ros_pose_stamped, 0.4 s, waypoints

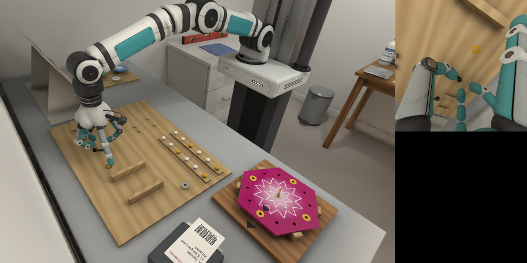R 795 13 863, 0 -1 -100, 90 -43 0, 32, tips 0 -24 132, 113 -37 129, 14 20 132, -14 19 132, -112 -36 130. Base. Camera 975 635 1378, -56 -57 -60, -75 65 8
pose: {position: {x: 0.7953, y: 0.0133, z: 0.8630}, orientation: {x: 0.847, y: 0.532, z: -0.003, w: 0.002}}
gripper: {position: 0.0320}
thumb: {thumb_x: 0.0000, thumb_y: -0.0242, thumb_z: 0.1322}
index: {index_x: 0.1128, index_y: -0.0368, index_z: 0.1292}
middle: {middle_x: 0.0140, middle_y: 0.0195, middle_z: 0.1325}
ring: {ring_x: -0.0138, ring_y: 0.0193, ring_z: 0.1320}
little: {little_x: -0.1117, little_y: -0.0363, little_z: 0.1303}
base: {forward: 0.0000, left: 0.0000, turn_left: 0.000}

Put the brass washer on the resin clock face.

pose: {position: {x: 0.8033, y: 0.0764, z: 0.8417}, orientation: {x: 0.824, y: 0.567, z: -0.001, w: 0.001}}
gripper: {position: 0.0318}
thumb: {thumb_x: 0.0000, thumb_y: -0.0248, thumb_z: 0.1326}
index: {index_x: 0.1131, index_y: -0.0369, index_z: 0.1289}
middle: {middle_x: 0.0140, middle_y: 0.0197, middle_z: 0.1325}
ring: {ring_x: -0.0140, ring_y: 0.0191, ring_z: 0.1315}
little: {little_x: -0.1133, little_y: -0.0369, little_z: 0.1286}
base: {forward: -0.0001, left: 0.0001, turn_left: 0.000}
